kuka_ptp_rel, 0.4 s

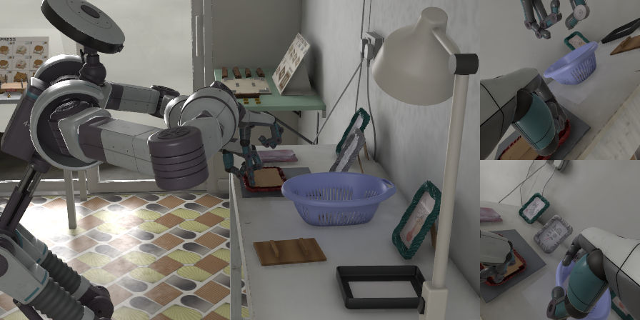R joints 136 70 -98 141 52 -65 68, 610 -189 178, 25 6 -97, 94 22 26, 29, tips 24 24 133, 24 92 135, 9 54 93. L joints 97 43 -83 135 18 -61 65, 607 -66 46, 35 -25 -90, -72 55 -43, 0, tips 30 -54 100, 26 -60 154, 8 -54 93. Torso joints 406. Base. Camera 27 -1961 827, 26 90 -34, 96 -27 0

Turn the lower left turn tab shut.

R: PTP_REL {A1 -0.24, A2 0.20, A3 -0.17, A4 -0.20, A5 -0.14, A6 0.40, A7 -0.19}
R: GRIP(29.3)
L: PTP_REL {A1 -1.05, A2 -0.25, A3 -0.47, A4 -0.62, A5 -1.30, A6 0.46, A7 0.08}
SET_torso({t1 1.0})
